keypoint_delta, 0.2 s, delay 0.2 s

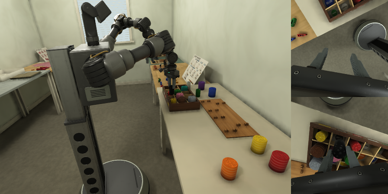R 162 423 1118, 0 100 0, -53 0 85, 35. L 19 279 1347, 0 100 0, -59 0 -80, 62. Base. Camera 571, -3 41 91, 100 7 0

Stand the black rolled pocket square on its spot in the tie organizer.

R499562499498500504503500496 L500500500 B500500500
